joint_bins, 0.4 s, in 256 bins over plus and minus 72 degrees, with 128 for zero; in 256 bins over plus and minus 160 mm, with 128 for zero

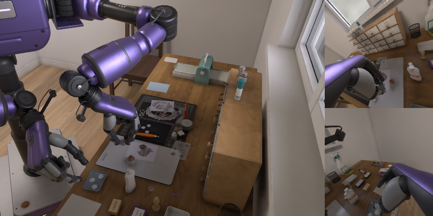R joints 83 4 -112 108 -163 83 -10, 681 192 873, 36 64 -68, 85 -52 -4, 31, tips 26 42 217, 27 122 220, 11 76 130, -17 70 116, -37 69 105. L joints 91 45 -105 120 68 -112 160, 608 397 883, 1 0 -100, -11 -99 0, 18, tips 26 -59 218, 41 -102 220, 11 -104 219, -17 -71 111, -37 -70 100. Torso joints 482. Camera 1391 147 1684, -69 39 -61, 47 88 4

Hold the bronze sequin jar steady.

121 115 134 117 127 134 123 47 128 128 128 128 128 128 128 128 128 128 128 128 128 128 128 140 123 118 113 146 134 140 4 128 128 128 128 128 128 128 128 128 128 128 128 128 128 128 125
